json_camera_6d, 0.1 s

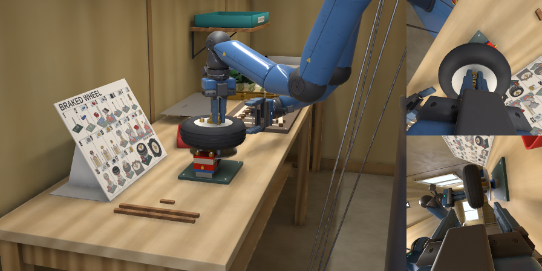R 159 -60 1756, -59 22 -77, 1 96 27, 88. L 47 -52 1549, 1 96 28, -97 7 -23, 12. Camera 556, -1 -96 -28
{"right": {"position": [0.159, -0.060, 1.756], "rotation": [-0.804, -0.156, 0.574, 0.009, 0.962, 0.273], "gripper": 0.088}, "left": {"position": [0.047, -0.052, 1.549], "rotation": [0.243, 0.265, -0.933, -0.970, 0.074, -0.232], "gripper": 0.012}}

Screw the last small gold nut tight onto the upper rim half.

{"right": {"position": [0.160, -0.060, 1.756], "rotation": [-0.804, -0.156, 0.574, 0.008, 0.962, 0.273], "gripper": 0.088}, "left": {"position": [0.047, -0.052, 1.549], "rotation": [-0.120, 0.273, -0.954, -0.993, -0.026, 0.118], "gripper": 0.000}}
